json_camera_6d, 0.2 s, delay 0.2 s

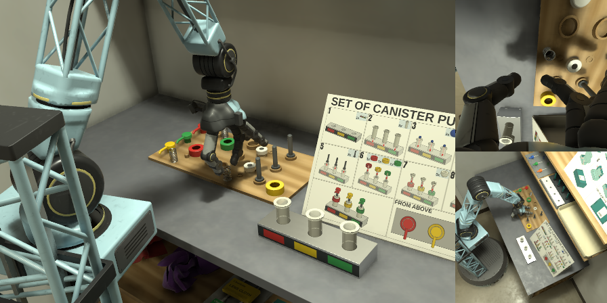R -3 27 1403, 10 88 46, 65 -41 65, 36, tips 0 -31 176, 30 125 157, 0 28 178, -30 123 159. Camera 1637, -10 -87 -48
{"arm": {"position": [-0.003, 0.027, 1.403], "rotation": [-0.757, -0.235, 0.609, 0.646, -0.407, 0.646], "gripper": 0.036, "thumb": [0.000, -0.031, 0.176], "index": [0.030, 0.125, 0.157], "middle": [0.000, 0.028, 0.178], "ring": [-0.030, 0.123, 0.159]}}

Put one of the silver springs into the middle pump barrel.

{"arm": {"position": [-0.005, 0.011, 1.455], "rotation": [-0.759, -0.238, 0.606, 0.644, -0.414, 0.644], "gripper": 0.036, "thumb": [0.000, -0.030, 0.176], "index": [0.030, 0.126, 0.156], "middle": [0.000, 0.028, 0.178], "ring": [-0.030, 0.125, 0.157]}}
